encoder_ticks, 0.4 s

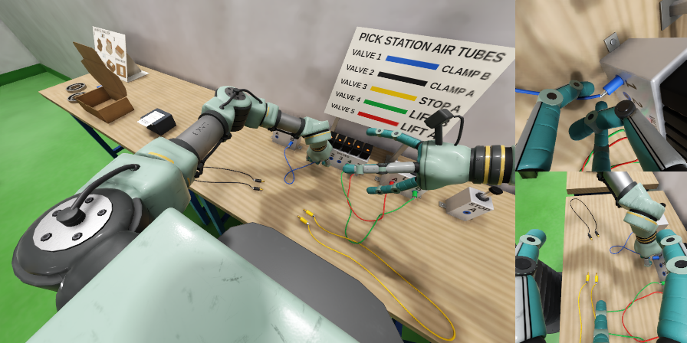R joints 59 34 -35 122 -116 95 -97, 436 -31 317, 9 81 -58, 83 -38 -40, 142, tips 0 -82 147, 71 41 147, -71 41 147. L joints 83 21 -108 77 -131 56 58, 665 80 50, 46 -15 -88, 89 8 45, 28, tips 0 -28 103, 17 -9 146, -17 -9 146. Torso joints 437. Base. Head 33 52. Camera 91 40 615, 52 33 -79, 54 -84 0
2716,2438,1652,3440,728,3126,942,142,0,-82,147,71,41,147,-71,41,147,2996,2284,819,2925,555,2690,2710,28,0,-28,103,17,-9,146,-17,-9,146,437,0,0,2048,2419,2638

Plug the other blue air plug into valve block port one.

2716,2438,1652,3441,727,3126,943,142,0,-82,147,71,41,147,-71,41,147,3050,2431,788,3154,528,2665,2628,28,0,-28,103,17,-10,146,-17,-9,146,437,0,0,2048,2419,2638
